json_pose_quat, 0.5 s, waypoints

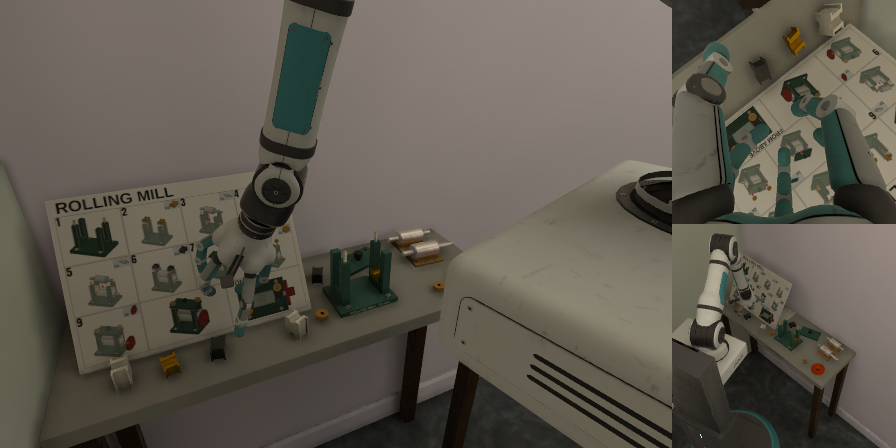R 609 195 950, 43 25 -86, 90 -20 39, 109, tips 0 -93 145, 25 -8 147, 27 38 147, -28 39 146, -26 -8 146. Base. Camera 45 405 1364, 68 -57 -46, -64 -77 0
{"arm": {"position": [0.609, 0.195, 0.950], "rotation": [0.047, 0.733, 0.629, 0.256], "gripper": 0.109, "thumb": [0.000, -0.093, 0.145], "index": [0.025, -0.008, 0.147], "middle": [0.027, 0.038, 0.147], "ring": [-0.028, 0.039, 0.146], "little": [-0.026, -0.008, 0.146]}, "base": [0.000, 0.000, 0.000]}

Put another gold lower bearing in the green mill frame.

{"arm": {"position": [0.627, 0.306, 0.874], "rotation": [0.136, 0.731, 0.655, 0.134], "thumb": [0.000, -0.093, 0.146], "index": [0.026, -0.009, 0.147], "ring": [-0.027, 0.038, 0.146], "little": [-0.026, -0.009, 0.146]}}
